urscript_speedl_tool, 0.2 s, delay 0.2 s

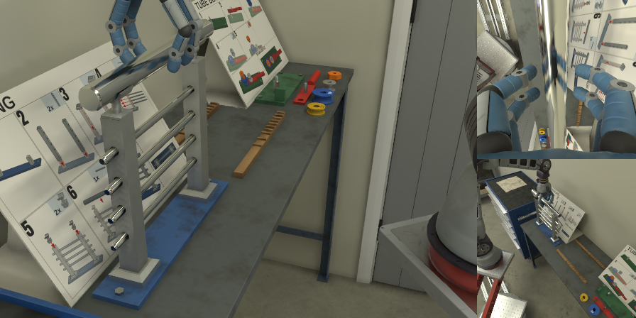R -117 228 735, 0 100 1, -94 0 34, 50, tips 19 -33 146, 18 33 146, -18 33 146, -18 -33 147. Base. Camera 539, 0 47 88, 100 0 0

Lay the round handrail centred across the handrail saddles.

speedl(in_tool([-0.003, -0.077, -0.114, 0.00, 0.00, 0.00]), a=5)
rq_move(153)
set_thumb([0.000, 0.000, 0.000])
set_index([0.000, 0.000, 0.000])
set_middle([0.000, 0.000, 0.000])
set_ring([0.000, 0.000, 0.000])
set_base([0.000, 0.000, 0.00])
